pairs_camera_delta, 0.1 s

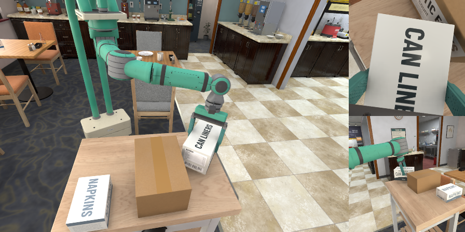R 126 125 793, -18 90 39, -89 -31 32, 119. Camera 1546, 7 -81 -59

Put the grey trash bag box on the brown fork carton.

position x=+4 y=-46 z=-33 rotation rx=-0.1 ry=+0.1 rz=-0.1 grip=-6
